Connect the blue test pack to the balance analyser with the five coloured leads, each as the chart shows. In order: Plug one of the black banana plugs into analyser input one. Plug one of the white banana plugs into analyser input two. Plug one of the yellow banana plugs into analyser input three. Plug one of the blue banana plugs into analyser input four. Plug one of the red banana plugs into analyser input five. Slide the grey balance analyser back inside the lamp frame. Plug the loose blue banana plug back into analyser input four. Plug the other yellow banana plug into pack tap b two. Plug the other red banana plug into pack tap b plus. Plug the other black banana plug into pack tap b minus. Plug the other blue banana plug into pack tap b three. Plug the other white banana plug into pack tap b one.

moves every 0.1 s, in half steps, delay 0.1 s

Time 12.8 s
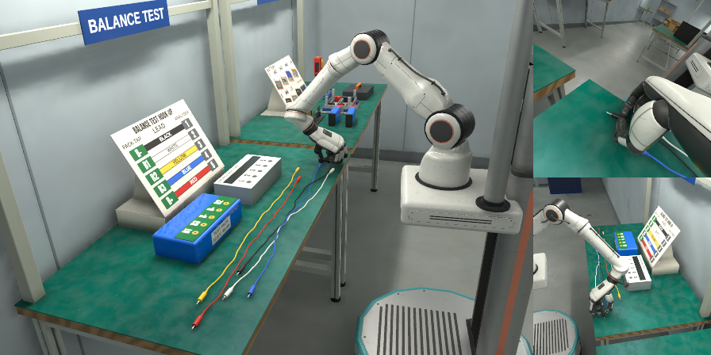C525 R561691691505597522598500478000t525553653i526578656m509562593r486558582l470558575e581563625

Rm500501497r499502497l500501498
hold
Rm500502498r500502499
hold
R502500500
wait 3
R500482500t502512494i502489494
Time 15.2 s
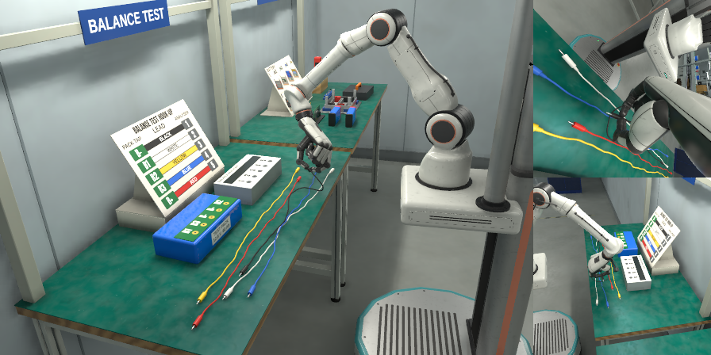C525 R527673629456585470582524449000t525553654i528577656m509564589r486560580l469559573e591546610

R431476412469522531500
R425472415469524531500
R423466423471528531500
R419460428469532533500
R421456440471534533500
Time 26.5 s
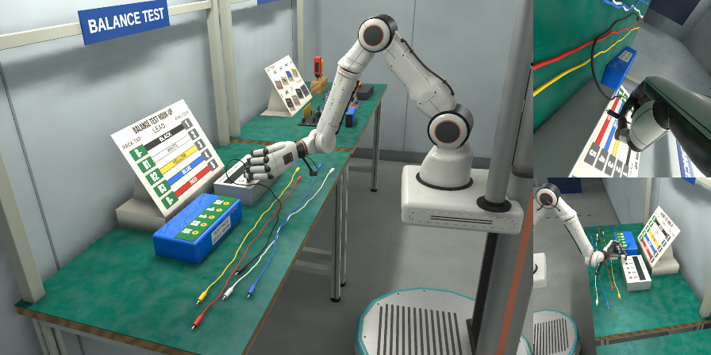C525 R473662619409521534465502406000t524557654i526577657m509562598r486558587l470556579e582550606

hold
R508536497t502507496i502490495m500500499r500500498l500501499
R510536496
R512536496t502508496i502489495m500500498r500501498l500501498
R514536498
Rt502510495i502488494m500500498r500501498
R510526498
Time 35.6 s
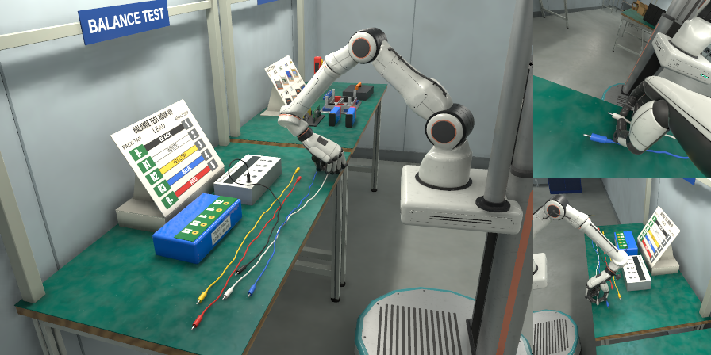C525 R556691666510597520588500452000t525552654i526579656m510562596r486559585l470557577e578561618

hold
Rt501506498i501494497m500501500
R502500500
Rm500500499r500501499l501500499
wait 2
R500482498t500505498
R499464494498500500500
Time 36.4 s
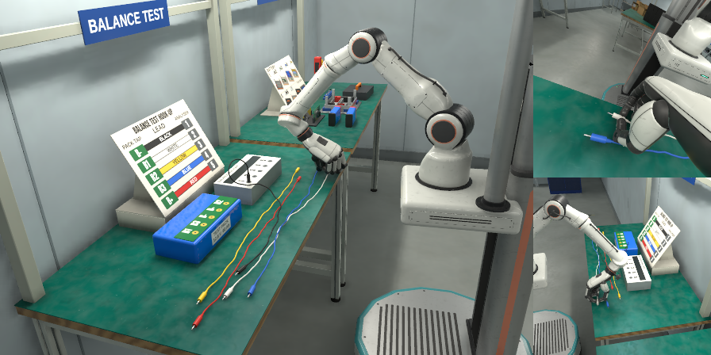C525 R556690666511597520588500452000t525552654i526578656m510562595r486559584l470557576e579560618

R494454477491504506500m499500501r500500501l501500501
R489458455484508511500
R482470438478510514500
R474482425473510519500
R466488414467512524500
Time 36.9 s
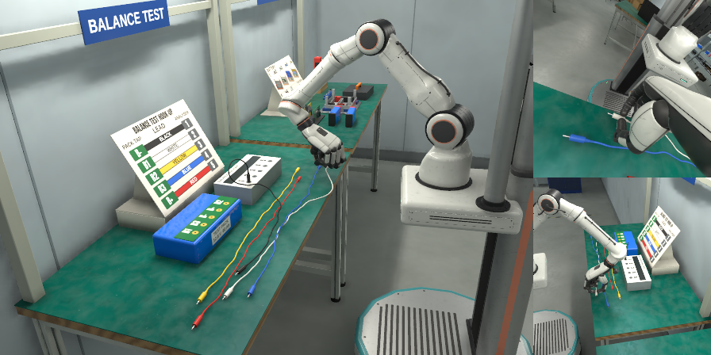C525 R551681653501600504585502447000t524552654i526578656m509562596r486559585l470557577e584553614

R459490407464514526500
R448490405464518530500
R440488404463520534500
R435482411463520536500
R430478418466522538500
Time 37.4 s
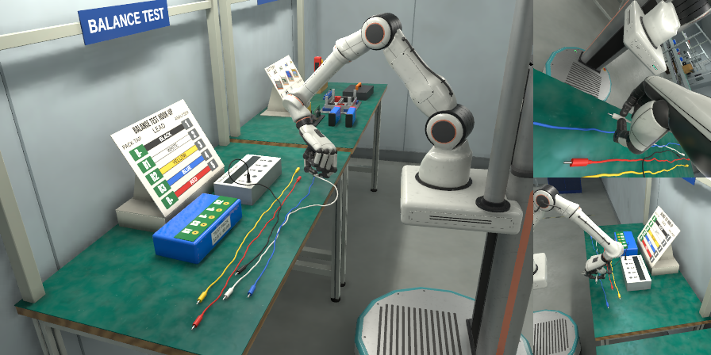C525 R534678626472593476574505433000t524552654i526578656m509562596r486559585l470557577e587549612

R421472426466526540500
R416466434468528542500
R412460447471532543500
R411454462474536543500
R414450480476538542500
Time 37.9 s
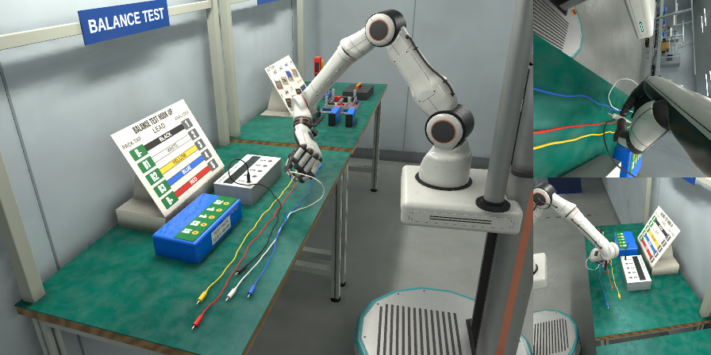C525 R509668610434568468550508414000t524552654i526578656m509562596r486559585l470557577e590547611

R416446493480538542500
R423446510484540539500
R427446524486542537500
R439450536489542532500t501504499i501496499m500500501
R450456542490542528500t501503499m500500502r500499501l500499501
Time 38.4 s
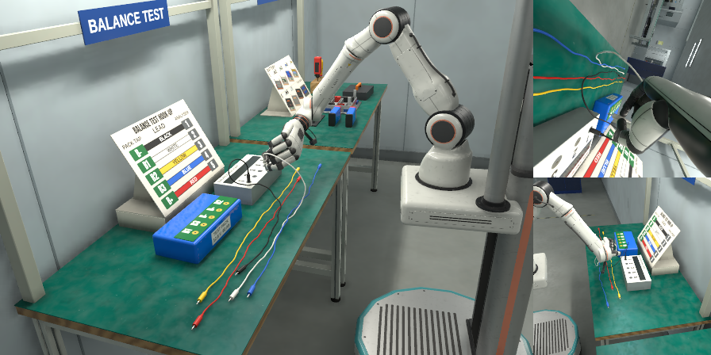C525 R486652614409539489514505401000t524552654i526579656m509562596r486559585l470557577e593545609

R463462548494538525500
R471468549495536521500t501504499m500500502r500499502l500499502
R479474546497532517500
R486480539498526512500
R496490523501516506500t501505498i501495497l501501500
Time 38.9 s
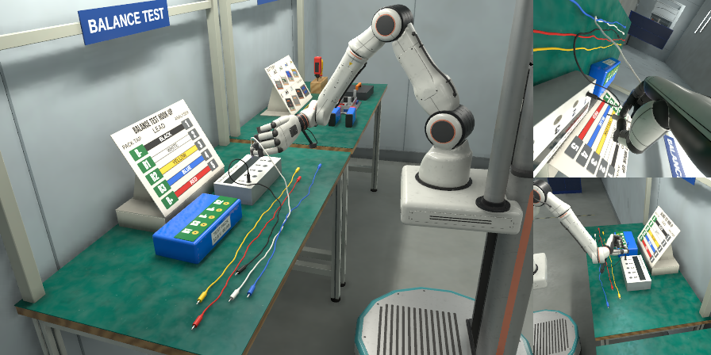C525 R478644628404524516483500401000t524552655i527578657m509562598r486558588l469556579e594544609

R501496508
R502498500500502502500t501507497i501493496m500500499r500501499l501501499
R502498500m500501497r500501497l500501498
Rm500500496r500501496l500501497
Rm500500496r499501496l500501497
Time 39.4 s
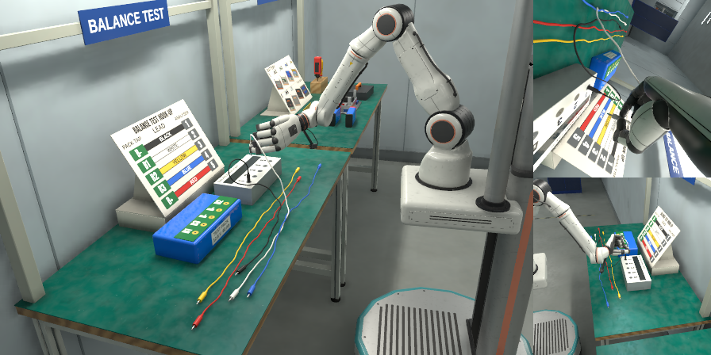C525 R478643629404522519480500402000t525552655i526578657m509563595r486559585l470558577e595543609

Rm500500496r499501496l500501497
Rm500501496r499501496l500501497
hold
Rm500501498r500502498l500501498
R502500500
R502516500496500501500
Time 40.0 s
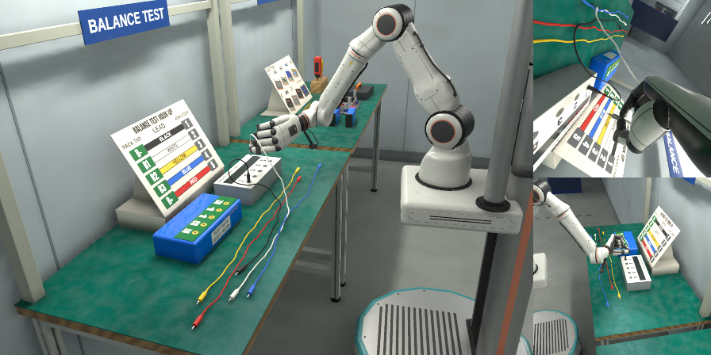C525 R478643629404522519480500402000t525552655i526578657m509563590r486561580l469560573e594543609

R504536499494500503500
R504550499492500503500t500508496i501492496m500500499
R504554499490500504500t500507497i501493497
R504552499492500503500
R504544499
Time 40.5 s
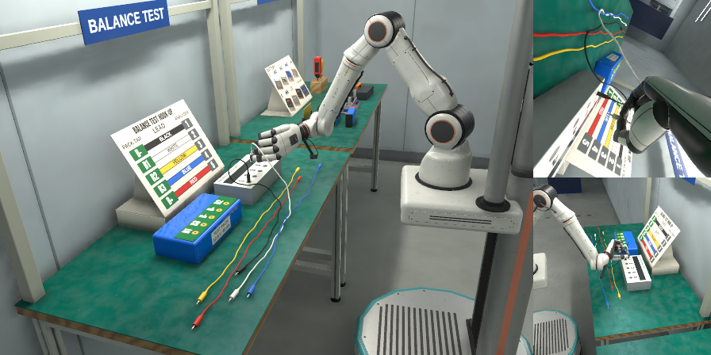C525 R478655629404522518481493402000t524552655i526578657m509564589r486561580l468560572e587552616

R504532499t501508497i502492496
R502522500i501493496
R502516500
R502510500i501492496
R502510500
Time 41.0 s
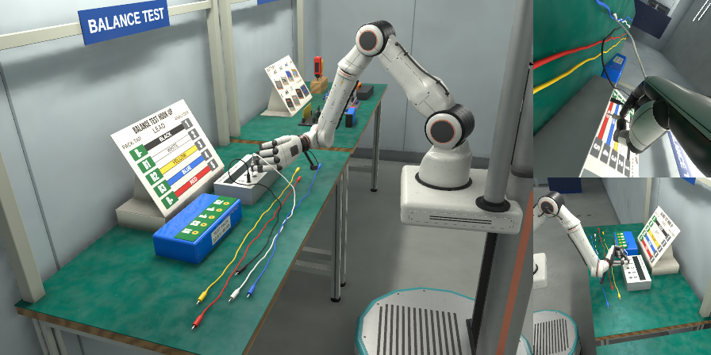C525 R478662629404521517481492402000t525553655i526578657m509564589r486561580l468560572e584556619

R502508500
R502508498
R504510497t501509496i502491495
Rt502511495i502489494
R502506500t503512494i502488493
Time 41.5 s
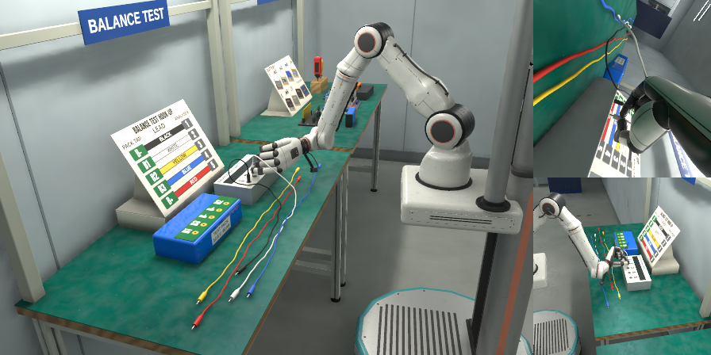C525 R479664629404521518480493402000t522553655i526578657m509564589r486561580l468560572e583557619

Rt504513493i503486492
Rt504515493i503485492
R502504498t504516492i503484491
R504494497
R504482497500500498500
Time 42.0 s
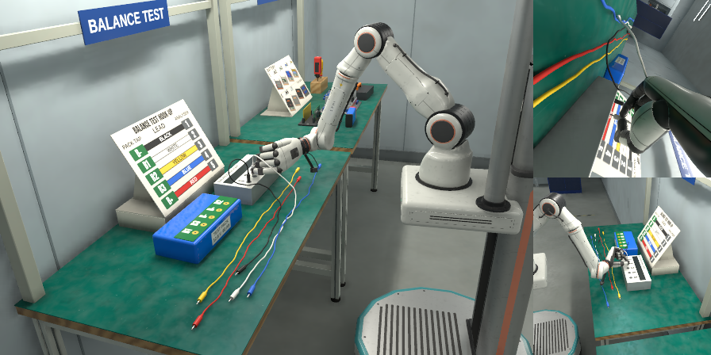C525 R479664629404521518480493402000t522553655i526578657m509564589r486561580l468560572e583557619

R502476498t503514493i503486492r500500499
R502480498t502510495i502490494m500501500
Rt502508497i501492496
Ri501492496
hold
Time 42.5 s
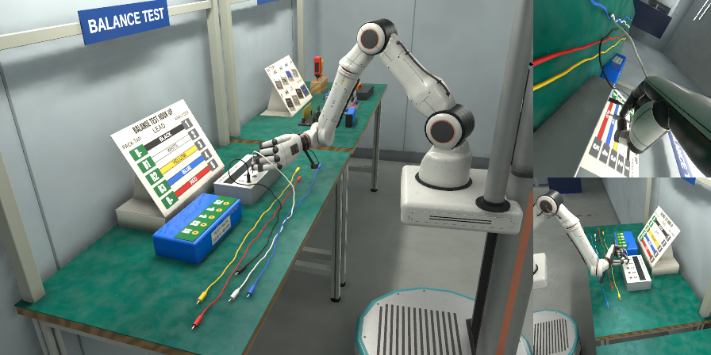C525 R479661629404522518480493402000t523553655i526578657m509564589r486561579l468560572e585554618

hold
hold
R498504498500498502500
R494508499
R496508499500500502500
R500504500
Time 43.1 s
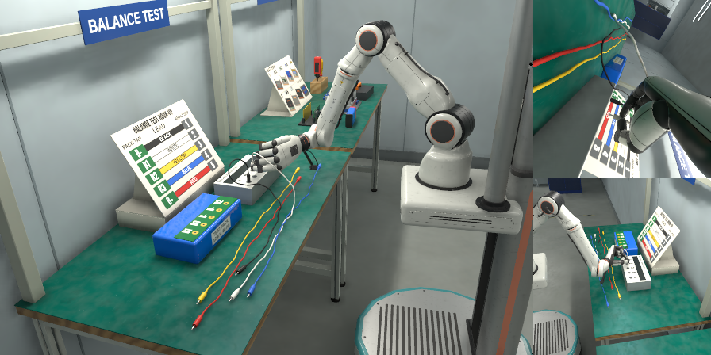C525 R478662629404521517481493402000t523553655i526578658m509564589r486561579l468560572e583556619

R502506500
R502508500
R502508498
R502508498
R502508500
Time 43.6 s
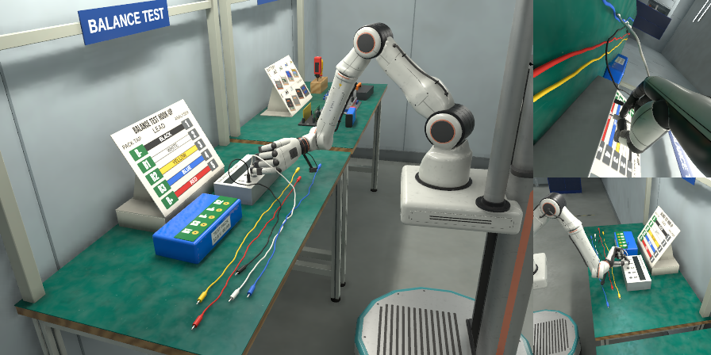C525 R478664629404521517481493402000t523553655i526578658m509564589r486561579l468560572e582558619

R502510500t503510496i502490495
Rt503511495i502489494
R502508498t504513494i503487493
Rt504514493i503486492
Rt504515492i503484491
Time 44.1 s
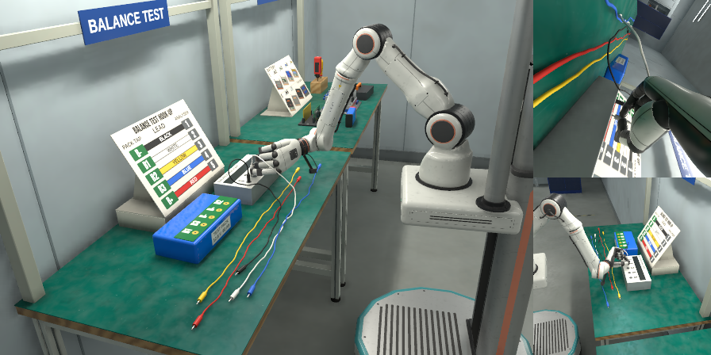C525 R478665629404520517481492402000t522553655i527578658m509564589r486561579l468560572e582558620

R502506500t504516492i502484490
R504494499500500498500
R504484497
R506478499t504515493i503485491
R510482500t503510495i502489494
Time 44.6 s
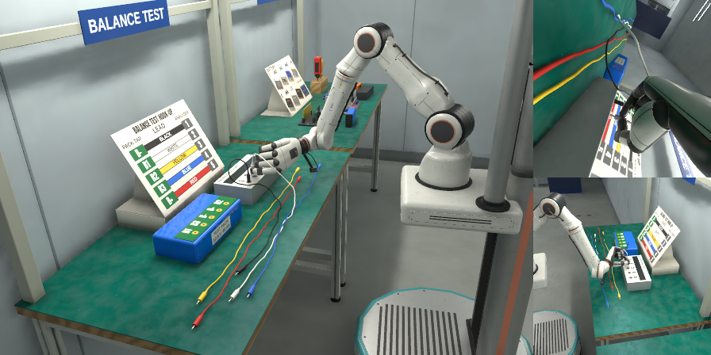C525 R478663629404522517481492402000t522553655i526578658m509564589r486561579l468560572e584556618

R508490501t503508496i502491495
hold
hold
hold
hold
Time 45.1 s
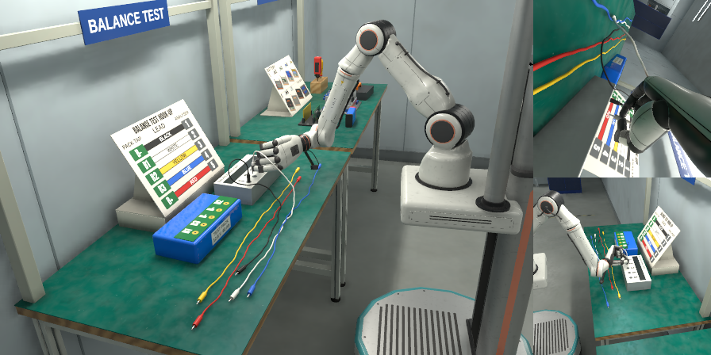C525 R479661629404522517481492402000t523553655i526578658m509564589r486561579l468560572e584555618

R504502501
R507508503500502500500
R507508503
R504504501
R502504500
R502508500
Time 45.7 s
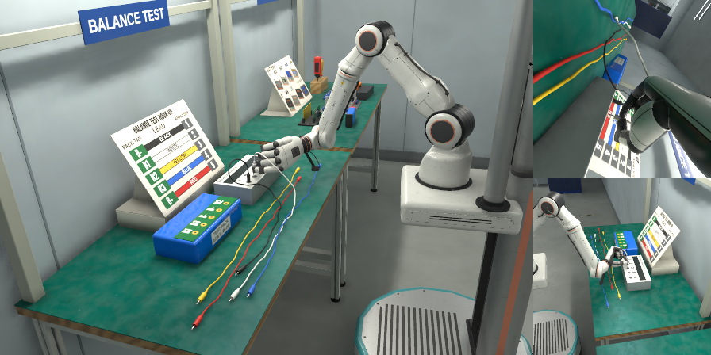C525 R480663630404522518480492402000t523553655i526578658m509564589r486561579l468560572e584556619

R502510500
R502508500
R502510498
R502512498t503510495i502489494
Rt503512494i502488493
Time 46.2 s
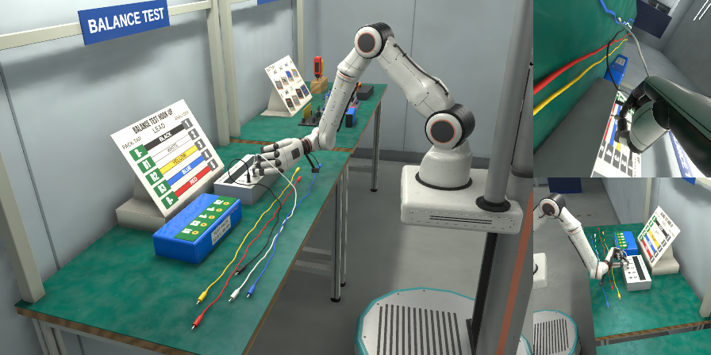C525 R480665630404521518480492402000t522553655i526578658m509564589r486561579l468560572e583558620

Rt504513494i503486492
Rt504515493i503485491
Rt504516492i503484490
hold
R502496498
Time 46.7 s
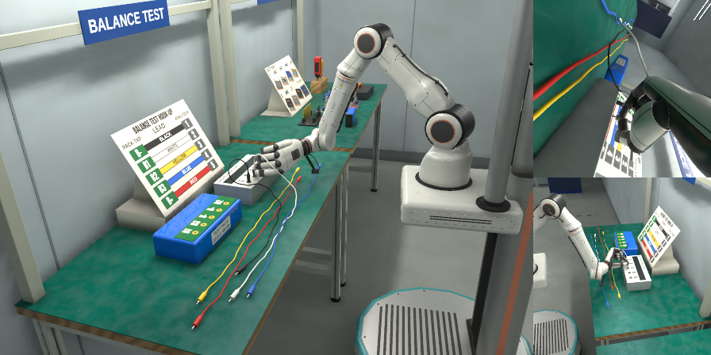C525 R480666630404521518480492402000t521554655i526578658m509564589r486561579l468560572e583558620

R502484498
R499478496500498500500i503484491
R495480497t503511495i502488494
R495490497t503508496i501492495
hold
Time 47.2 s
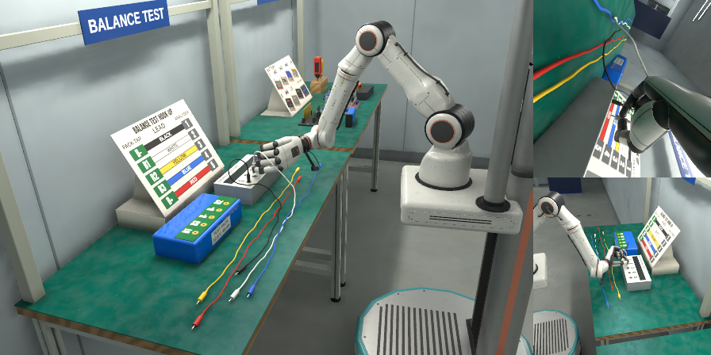C525 R479662629404522517481492402000t522553655i526578658m509564589r486561579l468560572e584556618

hold
hold
hold
hold
hold
